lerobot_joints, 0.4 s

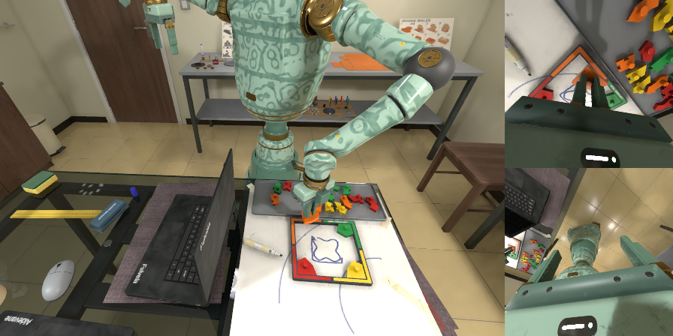R joints 121 39 -98 114 -103 110 -141, 386 -144 1207, 0 0 -100, 0 -100 0, 110. L joints 37 79 -77 105 81 -61 -49, 295 439 822, 0 -1 -100, -99 16 0, 11. Torso joints 408. Base. Camera 734 708 1390, -49 -60 -63, -76 65 -3
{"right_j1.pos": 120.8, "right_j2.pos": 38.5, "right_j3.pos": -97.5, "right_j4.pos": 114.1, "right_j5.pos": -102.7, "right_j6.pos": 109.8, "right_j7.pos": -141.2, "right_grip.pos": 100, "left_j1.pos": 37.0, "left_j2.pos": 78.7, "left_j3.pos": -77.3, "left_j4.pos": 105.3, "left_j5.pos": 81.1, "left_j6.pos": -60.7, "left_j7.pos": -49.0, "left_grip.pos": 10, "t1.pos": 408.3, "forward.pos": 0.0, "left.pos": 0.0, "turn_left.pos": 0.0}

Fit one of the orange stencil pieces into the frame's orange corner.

{"right_j1.pos": 120.7, "right_j2.pos": 38.5, "right_j3.pos": -97.6, "right_j4.pos": 114.0, "right_j5.pos": -102.8, "right_j6.pos": 109.7, "right_j7.pos": -141.3, "right_grip.pos": 100, "left_j1.pos": 40.0, "left_j2.pos": 72.5, "left_j3.pos": -81.1, "left_j4.pos": 97.4, "left_j5.pos": 80.3, "left_j6.pos": -58.6, "left_j7.pos": -57.4, "left_grip.pos": 6, "t1.pos": 409.0, "forward.pos": 0.1, "left.pos": -0.1, "turn_left.pos": 0.0}
